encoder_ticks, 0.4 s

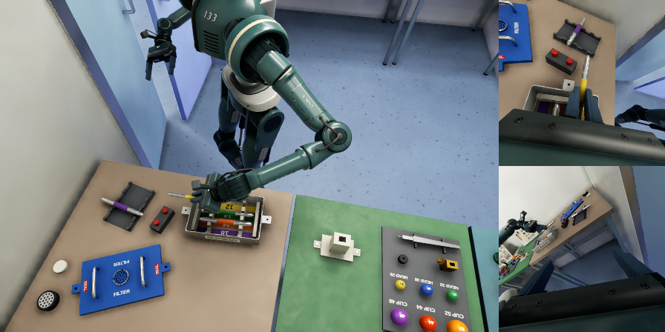R joints -48 43 15 135 101 -40 135, 282 -185 993, 49 79 -36, 69 -61 -39, 110. L joints -37 56 26 112 -85 53 -46, 369 376 951, 52 -51 -69, -63 -77 9, 10. Torso joints 496. Base. Camera 416 882 1840, -24 -50 -83, -88 47 -3
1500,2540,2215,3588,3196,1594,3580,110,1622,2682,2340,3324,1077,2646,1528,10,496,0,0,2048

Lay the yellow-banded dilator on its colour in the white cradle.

1499,2540,2217,3590,3196,1594,3582,110,1469,2515,2523,3355,1108,2740,1415,0,495,0,0,2048
